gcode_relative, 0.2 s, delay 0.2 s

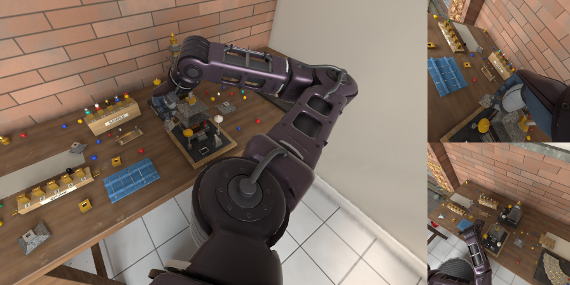R 294 -437 981, 0 0 -100, 96 -28 0, 0, tips 13 31 104, 14 49 105, 6 37 54, -8 35 48, -18 35 44. Base. Head -75 49. Camera 69 -79 1330, 17 -63 -75, -97 -26 0

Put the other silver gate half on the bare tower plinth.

G91 G1 X-29.4 Y-10.7 Z-9.6 A0.5 B0.4 C-6.5 S0.0
